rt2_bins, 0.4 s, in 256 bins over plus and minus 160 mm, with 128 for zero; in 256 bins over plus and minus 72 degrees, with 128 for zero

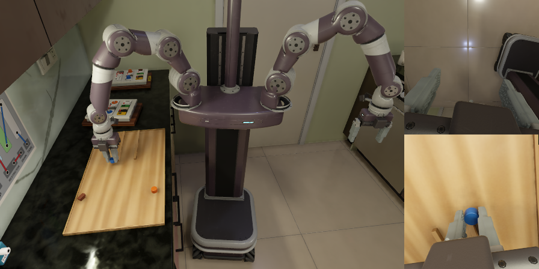R 245 -488 48, -1 1 -100, 5 -100 -1, 22. L 180 525 138, 0 0 -100, 0 -100 0, 94. Base. Camera 1007 -50 770, -79 -6 -61, -6 100 -2

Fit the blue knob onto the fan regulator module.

0 83 111 159 128 128 128 255 128 128 128 128 128 128 0 128 128 128
